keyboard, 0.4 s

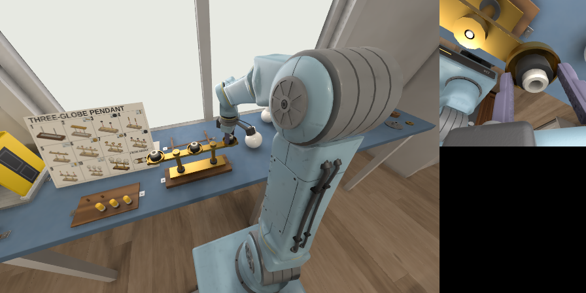R 32 395 454, 0 100 0, 40 0 92, 48. Base. Camera 1429, 0 69 72, 100 0 0

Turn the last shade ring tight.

> d8 w1 q22
